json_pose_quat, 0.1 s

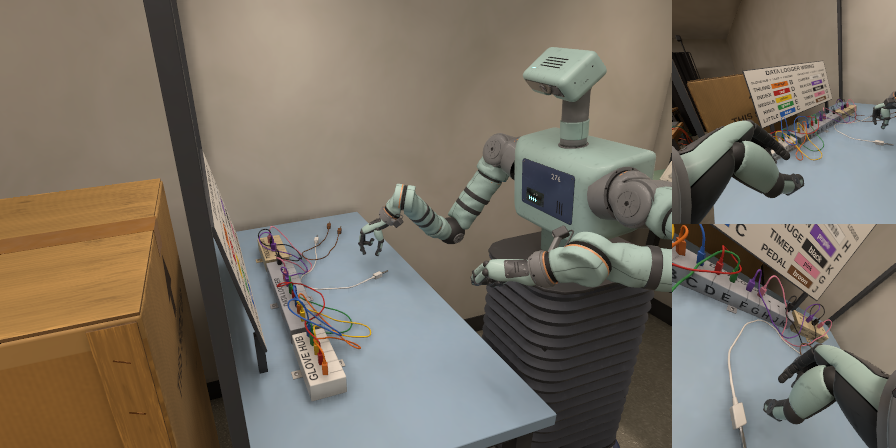R 497 -249 902, 5 8 -100, 81 -59 0, 16, tips 12 20 104, 13 60 106, 6 37 62. L 442 243 1058, -1 -64 -77, -94 26 -21, 14, tips 12 -21 105, 12 -58 106, 6 -36 62. Base. Camera 929 897 1535, -25 -88 -40, -95 29 -5
{"right": {"position": [0.497, -0.249, 0.902], "rotation": [0.022, -0.891, -0.451, -0.040], "gripper": 0.016, "thumb": [0.012, 0.020, 0.104], "index": [0.013, 0.060, 0.106], "middle": [0.006, 0.037, 0.062]}, "left": {"position": [0.442, 0.243, 1.058], "rotation": [0.199, 0.542, -0.768, 0.276], "gripper": 0.014, "thumb": [0.012, -0.021, 0.105], "index": [0.012, -0.058, 0.106], "middle": [0.006, -0.036, 0.062]}, "base": [0.000, 0.000, 0.000]}

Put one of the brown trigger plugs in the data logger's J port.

{"right": {"position": [0.495, -0.296, 0.912], "rotation": [0.029, -0.884, -0.463, -0.053], "index": [0.013, 0.059, 0.105]}, "left": {"rotation": [0.199, 0.543, -0.768, 0.275]}}
